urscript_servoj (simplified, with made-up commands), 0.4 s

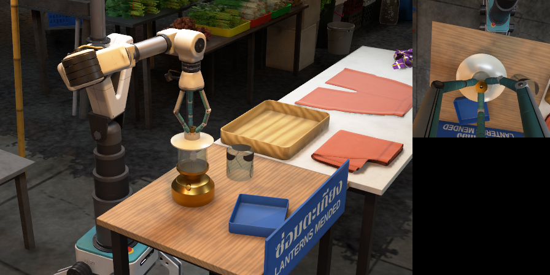R joints 123 51 -99 129 113 -90 15, 449 -162 261, 0 0 -100, 47 88 0, 22, tips 0 -17 198, 15 8 199, -16 8 199. Torso joints 326. Base. Camera 1296 -1847 1092, -39 82 -42, 90 43 0
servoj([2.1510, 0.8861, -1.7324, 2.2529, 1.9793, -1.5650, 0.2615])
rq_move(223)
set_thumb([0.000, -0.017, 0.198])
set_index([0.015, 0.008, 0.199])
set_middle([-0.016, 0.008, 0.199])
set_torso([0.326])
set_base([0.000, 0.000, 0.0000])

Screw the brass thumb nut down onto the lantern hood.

servoj([2.1706, 0.8832, -1.7586, 2.2520, 1.9841, -1.5479, 0.6138])
rq_move(245)
set_thumb([0.000, 0.001, 0.192])
set_index([-0.012, -0.001, 0.189])
set_middle([0.009, -0.006, 0.188])
set_base([0.000, 0.000, -0.0003])
